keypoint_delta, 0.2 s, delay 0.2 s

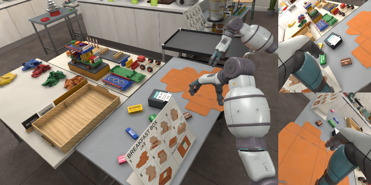R 481 760 1191, -14 99 10, -72 -3 -69, 119, tips 21 -14 152, 30 130 154, 6 130 154. L 264 659 713, 0 100 0, 72 0 -69, 119, tips 22 14 152, 30 -130 154, 6 -130 154. Base. Camera 959, -7 64 77, 99 11 0

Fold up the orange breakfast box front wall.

R500500500500501500500501500t500500500i500500500m500500500 L520505521497502502497499502 B500500500
